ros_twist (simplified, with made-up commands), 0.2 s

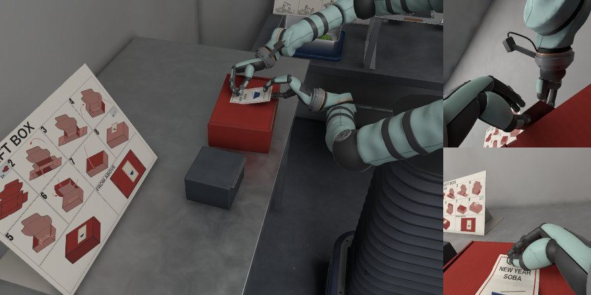R 600 -58 893, 1 83 -56, 100 -1 0, 0, tips 13 37 104, 18 45 105, 4 38 104. L 514 -68 904, 94 9 -34, -32 -16 -93, 14, tips 12 -25 105, 17 -51 106, 4 -51 105. Base. Camera 363 893 1556, 22 -71 -67, -96 -28 -1

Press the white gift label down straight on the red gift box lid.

right_twist: {linear: {x: -0.002, y: 0.002, z: 0.001}, angular: {x: 0.00, y: 0.00, z: 0.00}}
right_gripper: {position: 0.000}
right_thumb: {thumb_x: 0.000, thumb_y: 0.000, thumb_z: 0.000}
right_index: {index_x: 0.000, index_y: 0.000, index_z: 0.000}
right_middle: {middle_x: 0.000, middle_y: 0.000, middle_z: 0.000}
left_twist: {linear: {x: -0.077, y: 0.018, z: 0.017}, angular: {x: 0.00, y: 0.00, z: 0.00}}
left_gripper: {position: 0.016}
left_thumb: {thumb_x: 0.000, thumb_y: 0.000, thumb_z: 0.000}
left_index: {index_x: 0.000, index_y: -0.005, index_z: 0.001}
left_middle: {middle_x: -0.003, middle_y: -0.006, middle_z: 0.003}
cmd_vel: {linear: {x: 0.000, y: 0.000}, angular: {z: 0.00}}
